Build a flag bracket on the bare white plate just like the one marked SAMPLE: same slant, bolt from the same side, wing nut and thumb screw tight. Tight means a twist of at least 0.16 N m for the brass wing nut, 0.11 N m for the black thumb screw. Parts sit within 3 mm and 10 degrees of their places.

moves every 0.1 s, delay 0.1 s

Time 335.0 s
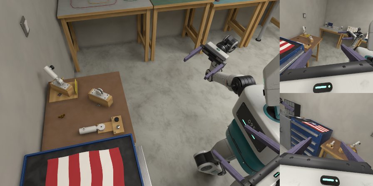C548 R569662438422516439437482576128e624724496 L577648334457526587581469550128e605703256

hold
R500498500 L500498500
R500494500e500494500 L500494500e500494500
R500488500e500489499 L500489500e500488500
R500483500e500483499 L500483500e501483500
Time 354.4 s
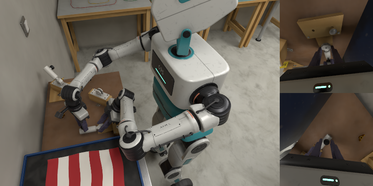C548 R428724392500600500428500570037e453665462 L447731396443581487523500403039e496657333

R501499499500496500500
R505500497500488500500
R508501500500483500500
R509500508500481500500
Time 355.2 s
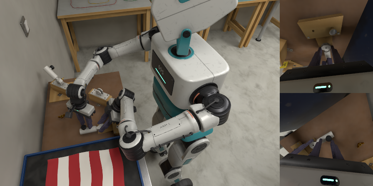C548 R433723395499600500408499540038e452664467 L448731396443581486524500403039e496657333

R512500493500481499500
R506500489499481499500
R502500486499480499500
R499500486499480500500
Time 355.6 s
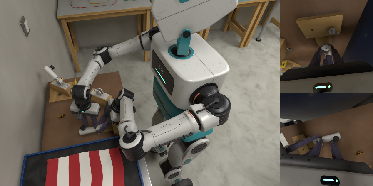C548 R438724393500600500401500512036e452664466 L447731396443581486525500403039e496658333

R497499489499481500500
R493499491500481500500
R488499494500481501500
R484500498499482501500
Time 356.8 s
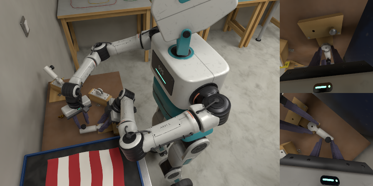C548 R427723397500600499426499432038e450658469 L447731397442581488521501402039e496657333

R511501512501481499500
R513501504500481499500
R514500498500481499500
R515500494500480499500
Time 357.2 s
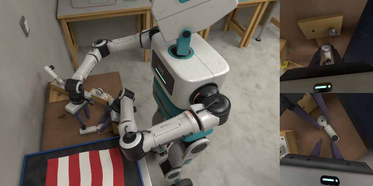C548 R429724402499600500448499415036e450658475 L448731396443581486524500403039e496657333

R512500492500480499500
R509500491500481500500
R506500488500481500500
R500500485499481500500 L500500503
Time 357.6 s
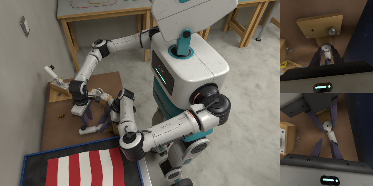C548 R434724400500600500475500403036e450657473 L447731396443581486524500403039e496657333

R493500486499481500500
R487500490500481500500
R484500491500482500500
R485500491500482501500
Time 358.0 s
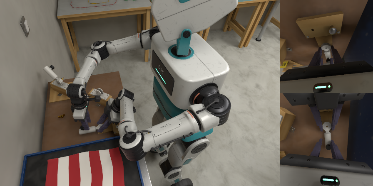C548 R432724395501600500504500400037e450656468 L446731396442581487523501403039e496657333

R491499493500486501500
R496500497500493501500
R499500499
hold
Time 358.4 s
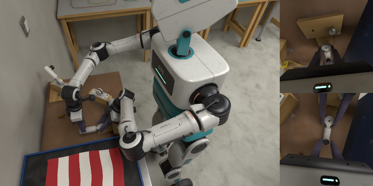C548 R428724392500600500524500403037e449655464 L447731396442581487523501403039e496657333

hold
hold
R499501501500500500464
hold
R499501500
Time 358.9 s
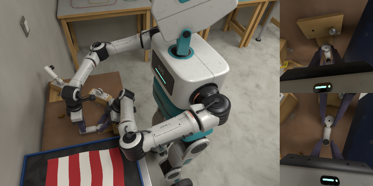C548 R428724392500600500524500403037e449655464 L447731396442581487523501403039e496657333

hold
hold
R500501500500504500500
R500501500500523500500
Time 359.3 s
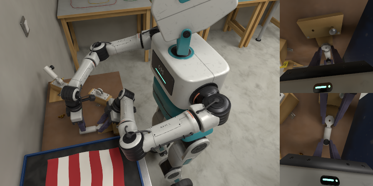C548 R428724392500600500524500403025e450655464 L447731396442581487523501403039e496657333

R500501500500544500500
R500501500500554500500e502508499
R500501500500555499500
R500501500499555499500
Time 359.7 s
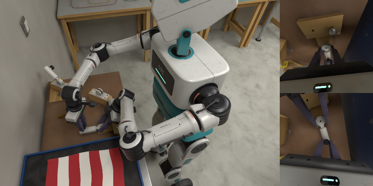C548 R428724392500600500470500405025e450657463 L447731396442581487523501403039e496657333

R500501500500556500500
R500501500500556500500
R500501500500555500500
R500501500500555500500
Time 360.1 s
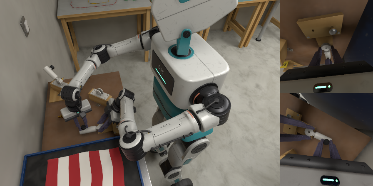C548 R427724392500600500409500458025e451659463 L447731396442581487523501403039e496657333

R500501500500556500500e503510498
R500501500500556500500
R500500500500555499500
R500500500500555499500
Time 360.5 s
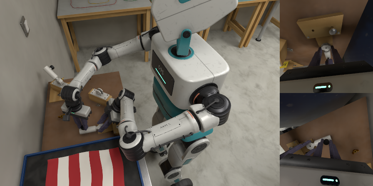C548 R427724392500600500408500540025e452663463 L447731396442581487523501403039e496658333

R500500500500555500500
R500500500500556500500
R500500500500553500500
R500500499500534500500
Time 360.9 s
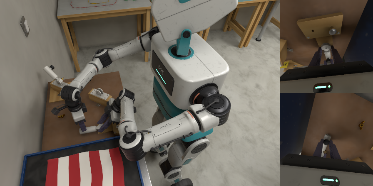C548 R427724392500600500466500594025e453666462 L447731396442581487522500402039e496657333

hold
hold
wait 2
R501500499499501500530 L500500500500499500514
L500500500500499500511
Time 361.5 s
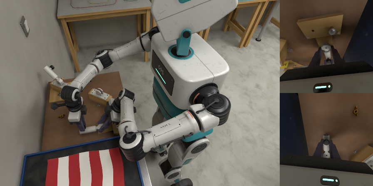C548 R427724392500600500494500600025e453667462 L447731396442581487522501403039e496657333

R500500500
hold
hold
hold
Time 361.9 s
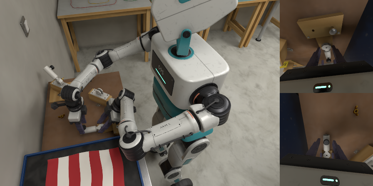C548 R427724392500600499495501600055e453667462 L447731396442581487523501403050e496658333

R501501501 L501498500500501500500
R502501501500499502500 L502495500
R504502501500498506500 L505490501500504500500
R508503502499496509500e503509512 L509486502500508499500
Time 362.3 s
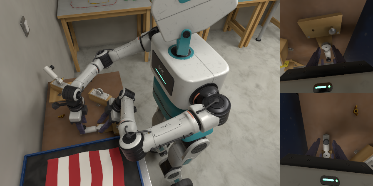C548 R428724392498600499494501600055e453667463 L448729396442581488522501402050e496657333

R511503503498494512500 L515485501500513499500
R514504503498493514500 L522488500500517499500
R514505503498493515500 L528491499499519499500
R510506502498494514500 L531494498499519499500e512491474
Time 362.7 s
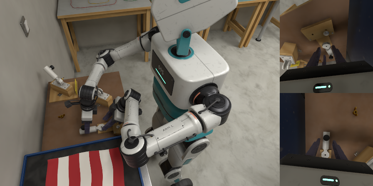C548 R433726393479598496485501599055e455671469 L456723397442581500500500400050e498652325

R506508501499495511500 L530497498500519498500e515494473
R501510499499496507500 L527500498500519498500e515492474
R497512499500498504500 L521505499500518498500
R496512500500499501500 L514510501499514499500
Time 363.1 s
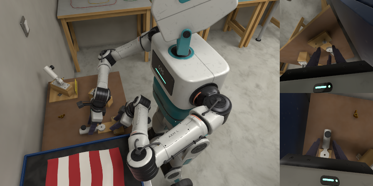C548 R435730393465593492478500598055e456674473 L468722396446582516472500404050e504648313

R496510499 L506510501499509499500
R497507500 L503509500500504499500
R499504499 L500506500
L500503500
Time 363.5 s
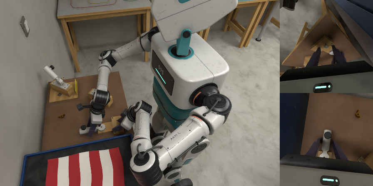C548 R433733393465593492478500597055e457675474 L471726396449583522461500408050e507648310

hold
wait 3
R500499501500500501460 L500500500500500500460
R501499501501501501460 L500500500500500500460
R501500500501501500460 L500501500500500500460
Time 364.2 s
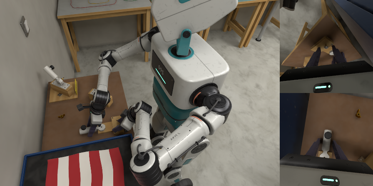C548 R433733393464593492478500597055e457675474 L471727396449583522461500408050e507648310

R500500499500500500500
L500500500500500500460
R500499500500500500464 L500499500500500500479
R500497500 L500498500
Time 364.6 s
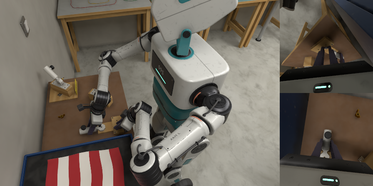C548 R434733393464593492478499598032e457675473 L471727396449583522461500408018e507648310

R500494500499500500500 L500496500
R500489500497499499500 L500492500
R500485501495497497500 L500489500
R498482503491495495500 L501486500501499499500
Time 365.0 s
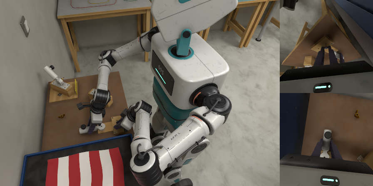C548 R434731393464593491478501597031e457675474 L471725396449583522461500408017e507647310

R496480507487493494500 L501485500502498497500
R494478512484492495500 L501486501504496493500
R493476517483492496500 L502488502507495490500
R491474522483492496500 L502490503509494488500
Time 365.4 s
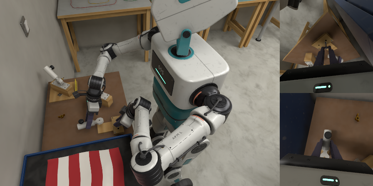C548 R432722396473592471469520593031e458672490 L471719396453585523464505407017e507642308

R490474525482492498500 L502492504510493487500
R489473528482493500500 L500493505511493486500
R490473530482494501500 L498494506511492485500
R491473531481495502500 L496496508511492485500
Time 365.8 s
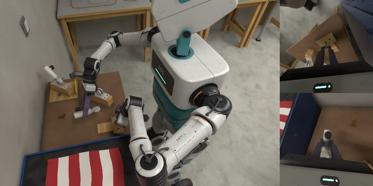C548 R428711407480581445460545580031e468666514 L472715398467589532477525406017e510640305

R492475532481496503500 L494498510511493486500
R493475532481497504500 L490499511511493487500
R495476530482498505500 L487499512511492487500
R497480525484499505500 L486500512509493488500
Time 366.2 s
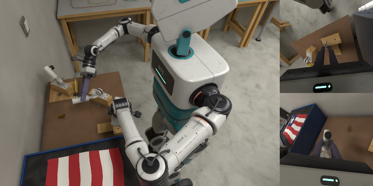C548 R425700421481561423453563562031e483655533 L469714402482588543495543410017e511643304

R498484520487500505500 L487500511508495490500
R500487518488501505500 L487501510507495492500
R502488516489501505500 L487501510507495493500
R502490514490501504500 L486501510507496492500
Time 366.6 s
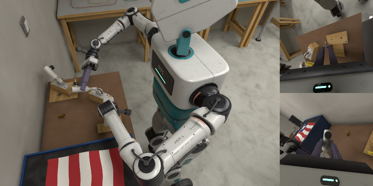C548 R424693431477543413448570548031e492643540 L463714407492584553511554416017e508648308

R502491513490502504500 L485501510506496492500
R503490514489503505500 L484501511506495492500
R504489516488504507500 L480501515508494491500
R505489518486506508500 L475502518510493489500
